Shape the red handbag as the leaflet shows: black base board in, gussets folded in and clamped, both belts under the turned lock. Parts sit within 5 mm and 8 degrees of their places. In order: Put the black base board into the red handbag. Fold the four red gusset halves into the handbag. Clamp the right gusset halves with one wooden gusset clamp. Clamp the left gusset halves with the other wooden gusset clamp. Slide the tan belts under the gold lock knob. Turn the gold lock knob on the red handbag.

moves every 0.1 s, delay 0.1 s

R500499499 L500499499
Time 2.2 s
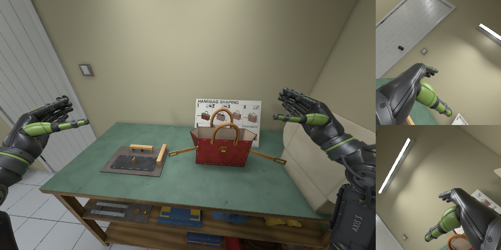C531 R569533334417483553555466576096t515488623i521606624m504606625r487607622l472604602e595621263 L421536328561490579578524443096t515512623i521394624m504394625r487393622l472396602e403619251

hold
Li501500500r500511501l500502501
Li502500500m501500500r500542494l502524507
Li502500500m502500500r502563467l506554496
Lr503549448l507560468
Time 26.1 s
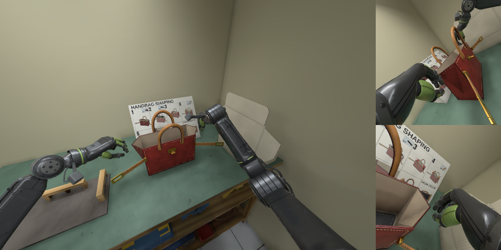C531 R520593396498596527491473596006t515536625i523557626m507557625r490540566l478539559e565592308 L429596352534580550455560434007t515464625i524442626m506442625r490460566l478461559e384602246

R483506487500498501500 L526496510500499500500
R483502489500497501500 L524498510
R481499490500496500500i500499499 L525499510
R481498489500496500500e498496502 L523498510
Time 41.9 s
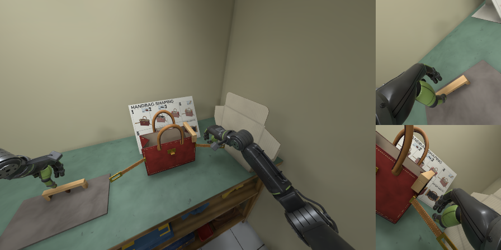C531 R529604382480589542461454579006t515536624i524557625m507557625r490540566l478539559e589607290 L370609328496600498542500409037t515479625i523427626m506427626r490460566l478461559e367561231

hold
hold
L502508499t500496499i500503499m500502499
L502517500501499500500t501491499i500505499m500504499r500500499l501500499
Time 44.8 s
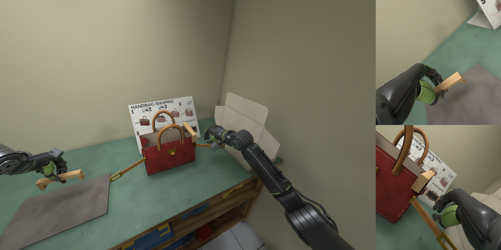C531 R529604382480589542461454579006t515536624i524557625m507557625r490540566l478539559e589607290 L374603330495600500535501406017t515468624i524437625m506436625r490460559l479460554e367561232

L526453506500517500500e501494514
L526454507499518500500r499499499l500499498e501495519
L527456508499518500500
L528459509500518500500
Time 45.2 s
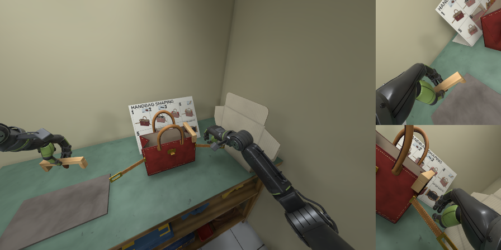C531 R529605382480589542461454579006t515536624i524557625m507557625r490540566l478539559e589607289 L385583333495600500510501401017t515468624i524437625m506436625r490459557l478459551e368558237

L530462511500518500500r500499499
L530466513500518500500
L531471515500518500500
L532474517500518500500
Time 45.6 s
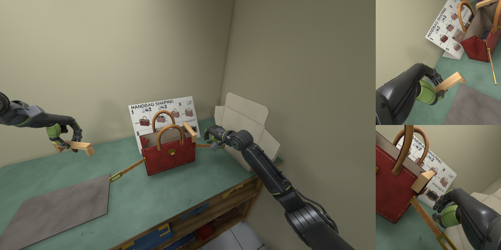C531 R529604382480589542461454579006t515536624i524557625m507557625r490540566l478539559e589607289 L397568338495600501483500401017t515468624i524437625m506436625r490458556l478459551e371555249

L533477519500518500500
L534479520500517499500e517489532
L534482520500517499500
L533484519501518500500
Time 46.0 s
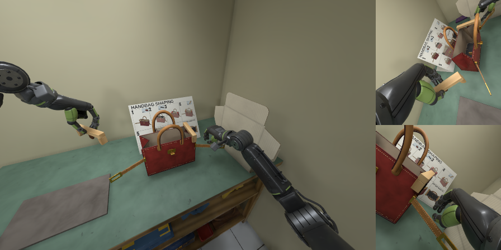C531 R529605382480589542461454579006t515536624i524557625m507557625r490540566l478539559e589607289 L411559347496600502458500409017t515468624i524437625m506436625r490458556l478459551e377552264

L533490518501518500500
L533496517500518500500
L532504516500518500500
L532510514500518500500
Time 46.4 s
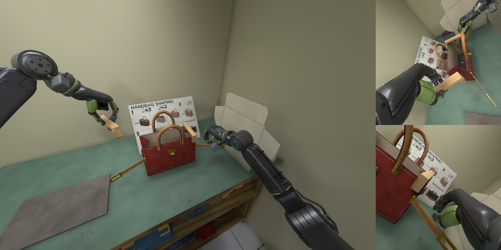C531 R528605382480589542461454579006t515536624i524557625m507557625r490540566l478539559e589607289 L425556355497600503435500424017t515468624i524437625m506436625r490458556l478459551e386549276

L532517512500517500500
L531522511501517500500
L531525511501518499500
L530525510500517499500
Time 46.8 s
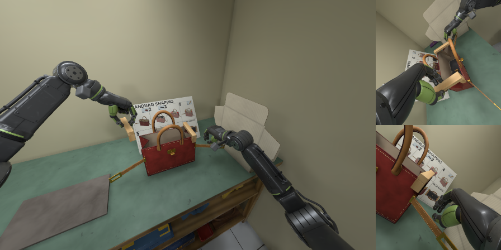C531 R528605382480589542461454579006t515536624i524557625m507557625r490540566l478539559e589607289 L439565361498600504417500444017t515468624i524437625m506436625r490458556l478459551e395551285

L525522508500514500500e518506513
L518516505500510500500
L509507502501505500500
L503502499
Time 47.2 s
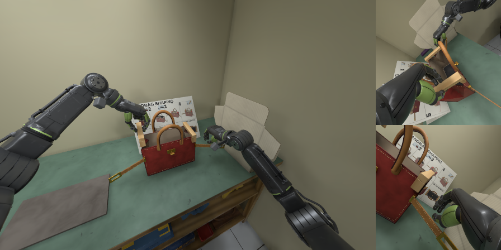C531 R528604382480589542461454579006t515536624i524557625m507557625r490540566l478539559e589607289 L448573364499600504408500461017t515468624i524437625m506436625r490458556l478459551e402554291

hold
L499499499500500500500
hold
hold
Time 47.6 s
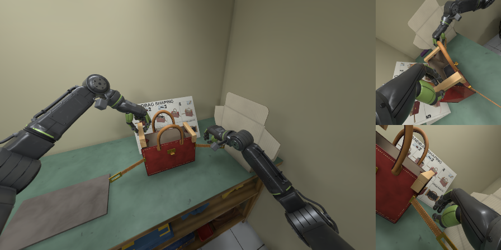C531 R529604382480589542461454579006t515536624i524557625m507557625r490540566l478539559e589607289 L448574365499600504408500461017t515468624i524437625m506436625r490458556l478459551e403555291

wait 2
L499498498
hold
L499499498
L500499498
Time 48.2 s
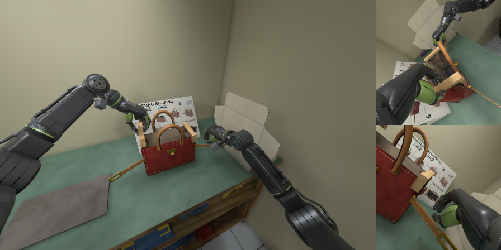C531 R528604382480589542461454579006t515536624i524557625m507557625r490540566l478539559e589607289 L448574364499600504408500461017t515468624i524437625m506436625r490458556l478459551e403555291

Li498511496r500499500
hold
L500503499
L500511501499499499500
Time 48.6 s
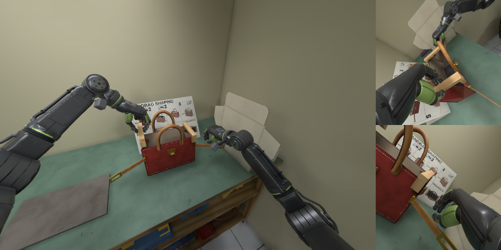C531 R528604382480589542461454579006t515536624i524557625m507557625r490540566l478539559e589607289 L448574364499600504408500461016t515468624i524437625m506437625r490457556l478459551e402555291

L499517502
L499517501
L500515499
L500514498
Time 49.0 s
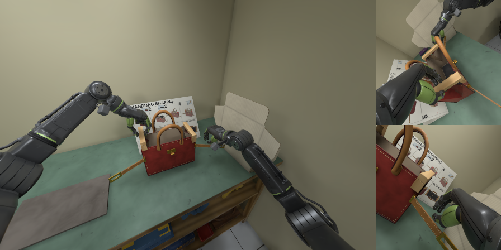C531 R528604382480589542461454579006t515536624i524557625m507557625r490540566l478539559e589607289 L448580365499600503408501460016t515468624i524437625m506437625r490457556l478459551e402558291

L500512498
L500509499
L500506499
hold
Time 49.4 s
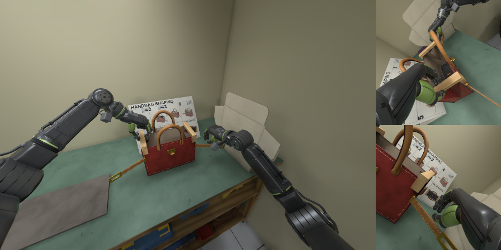C531 R528604382480589542461454579006t515536624i524557625m507557625r490540566l478539559e589607289 L448586365499600503408501460016t515468624i524437625m506437625r490457556l478459551e401562290

hold
hold
Lt501481494
Lt501491498i499505499m500505499
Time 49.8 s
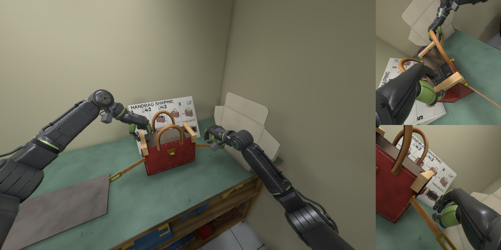C531 R528604382480589542461454579006t515536624i524557625m507557625r490540566l478539559e589607289 L448586365499600504408501460016t515468624i524437625m506437625r490457556l478459551e401562290

Lt500501500i500499500m500499500
Lt500502500i500498500m500498500
Lt500504500i500496500m500496500
Li500496500m500496500
Lt500503500r500500501l500500501
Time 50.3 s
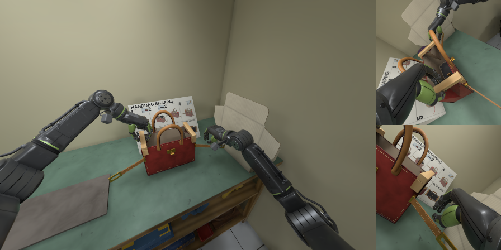C531 R528604382480589542461454579006t515536624i524557625m507557625r490540566l478539559e589607289 L448587365499600503408501460022t515471624i523434625m506434625r490457556l478459551e401562290

Lt500503500m500498500r500502503l500501503
Li500499500l501503504
L500491499r500502506l501502505
L500479499r500501505l500501503
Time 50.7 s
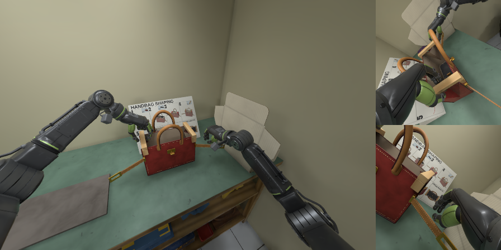C531 R528604382480589542461454579006t515536624i524557625m507557625r490540566l478539559e589607289 L448587365499600503408501460029t515475624i524431625m506431625r490459559l478460553e401562290

L500471499r500500504l500500502
L501472499r500500502l500500502
L501480499r500500502
L500490499r500500502l501500502
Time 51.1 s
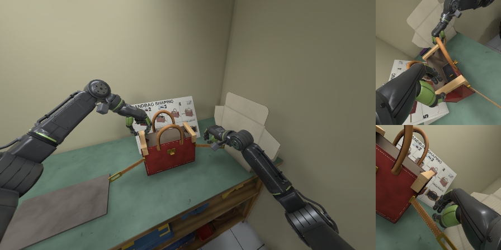C531 R528604382480589542461454579006t515536624i524557625m507557625r490540566l478539559e589607289 L448577365499600503408501460030t515475624i524431625m506431625r490459564l478461557e403557291

hold
hold
L494503495501495498500t500494500i500506500m500507500
L487507491503490496500t500489500i500511500m500511500
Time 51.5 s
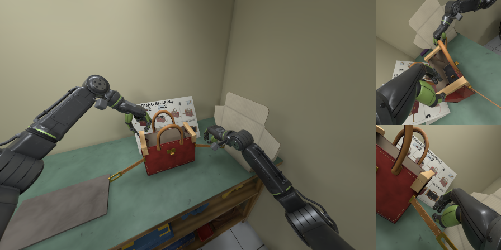C531 R528604382480589542461454579006t515536624i524557625m507557625r490540566l478539559e589607289 L448575365499600503408501460030t515475624i524431625m506431625r490459566l479461559e403556292

L480510487504487495500t500490500i500511500m500510500e468514475
L479511482504485493500t500495499i500502499m500502499
L481514474504484493500t500498500i500502500m500502500
L483516468504484493500t500496499i500503499m500503499
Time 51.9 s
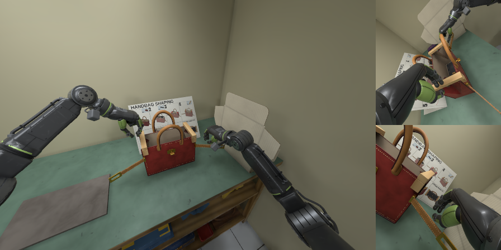C531 R528604382479589542461454579006t515536624i524557625m507557625r490540566l478539559e589607289 L441579361506599509417510444009t515465624i524441625m506441625r490459566l479461559e391562281

L484515465504483493500t501488496i499508498m500507497r500500497l500499498
L484517464504484493500t500499500i499500500m500501500r500501500l500500501
L483524467504485493500t501495498i499502499m500502499r500500499l500500499
L484531472503486494500t500504502i500498501m500498502r500500501l500500501
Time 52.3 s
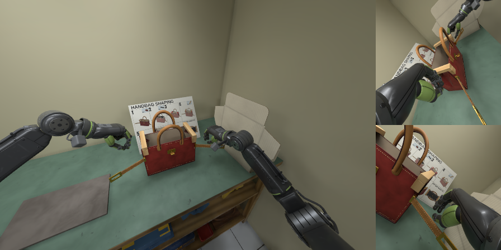C531 R529605382479589542461454579006t515536624i524557625m507557625r490540566l478539559e589607289 L434586347512598518435521427000t516458622i523446624m506445623r490460565l479461558e376568260

L492537479502491496500t501495498i500503499m500503499r500499499l500500499
L503537485501496498500t501488495i499506498m500506497r500500497l500500497
L518525480503498498500t499505502i501498501m500498501r500500501l500500501
L531510472506496496500
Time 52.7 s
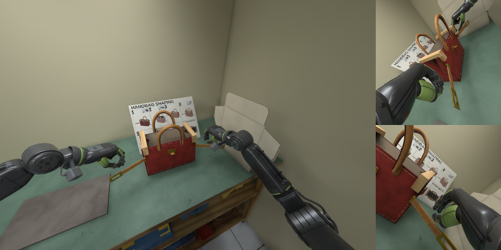C531 R529604382480589542461454579006t515536624i524557625m507557625r490540566l478539559e589607290 L430601338516596524448528420000t516456621i523446624m506447623r490459564l479461558e370570244

L537502473510494495500l500500502
L539501480512493494500
L541501490513492493500
L541501500513490493500e517548517
